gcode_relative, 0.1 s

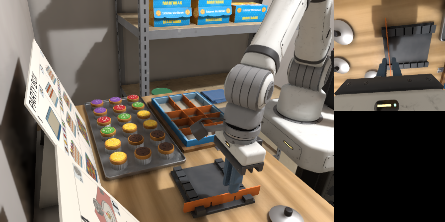R 496 324 840, 0 -1 -100, 5 -100 1, 13. Base. Camera 760 723 1250, -25 -85 -46, -96 27 2

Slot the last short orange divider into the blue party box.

G91 G1 X4.8 Y0.6 Z-7.6
